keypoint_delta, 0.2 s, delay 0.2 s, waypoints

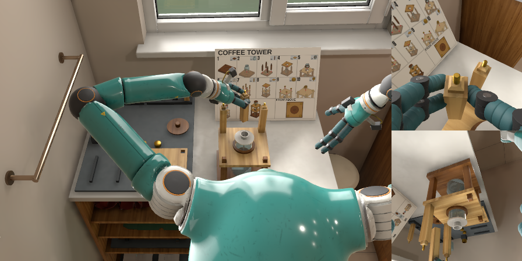R 354 838 764, -51 84 19, -35 0 -94, 126, tips 0 -75 146, 12 74 147, -12 74 147. L 126 857 926, 67 63 39, 50 1 -87, 15, tips 0 16 145, 12 -17 146, -12 -17 146. Base. Camera 1971, -3 74 68, 100 4 0

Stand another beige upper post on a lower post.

R499500499501498501501499501 L526496468502500486523501463t500469482i500525488m500525488 B500500500
